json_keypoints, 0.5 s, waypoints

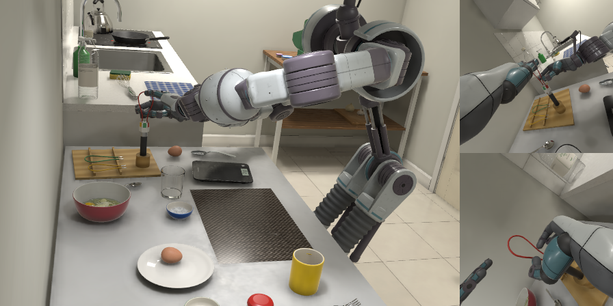R 733 -182 210, 62 79 -1, 78 -62 -10, 12, tips 24 35 133, 26 80 135, 9 55 81. L 674 -22 227, 21 -43 -88, -37 80 -48, 35, tips 73 -128 92, 38 -177 119, 6 -190 125. Base. Camera 853 1611 808, -23 -90 -37, -97 20 11
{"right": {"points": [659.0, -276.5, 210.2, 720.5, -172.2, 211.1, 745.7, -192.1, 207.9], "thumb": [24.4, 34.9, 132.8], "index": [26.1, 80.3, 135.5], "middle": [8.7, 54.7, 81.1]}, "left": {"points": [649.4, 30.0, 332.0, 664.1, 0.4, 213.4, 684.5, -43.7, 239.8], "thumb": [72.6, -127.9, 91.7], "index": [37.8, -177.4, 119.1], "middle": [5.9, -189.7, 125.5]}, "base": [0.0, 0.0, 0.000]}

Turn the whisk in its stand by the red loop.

{"right": {"points": [690.3, -294.5, 211.5, 719.7, -177.4, 212.5, 745.3, -187.0, 209.9], "thumb": [25.0, 37.6, 131.7], "index": [26.5, 76.6, 134.0], "middle": [8.7, 54.2, 81.8]}, "left": {"points": [649.7, 29.9, 332.2, 664.4, 0.3, 213.6, 684.9, -43.8, 240.0], "thumb": [72.9, -127.7, 91.8], "index": [37.7, -176.6, 119.6], "middle": [5.8, -189.1, 125.9]}, "base": [0.0, -0.1, 0.000]}
